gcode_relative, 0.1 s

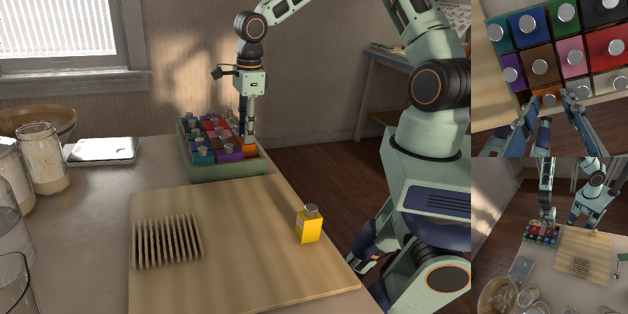R 467 -53 92, 0 0 -100, 51 -86 0, 41. Base. Camera 291 762 480, 21 -85 -49, -97 -25 2

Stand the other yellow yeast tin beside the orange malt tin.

G91 G1 X-0.3 Y0.6 Z11.5
